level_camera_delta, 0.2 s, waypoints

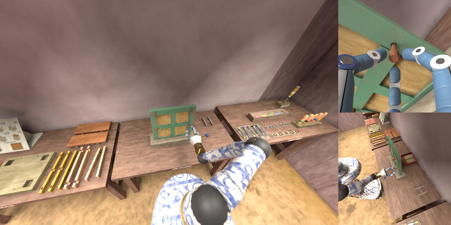R 180 729 586, -18 0 98, 0 100 0, 27, tips 0 -22 147, 19 11 146, -18 11 146. Base. Head -10 43. Camera 941, 0 68 73, 100 0 0

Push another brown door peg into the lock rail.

R499499508500500500499t500500501i500500500m500500501 B500500500
